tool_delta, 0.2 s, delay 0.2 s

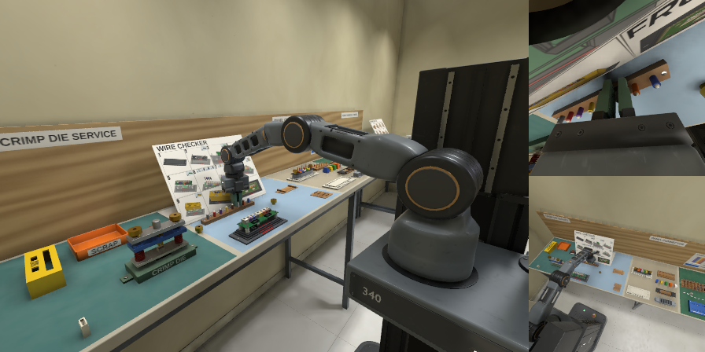R -120 336 879, 1 100 0, 89 -1 47, 9. Base. Camera 366, -1 26 97, 100 3 0

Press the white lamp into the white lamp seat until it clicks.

R499500489500500500491 B500500500
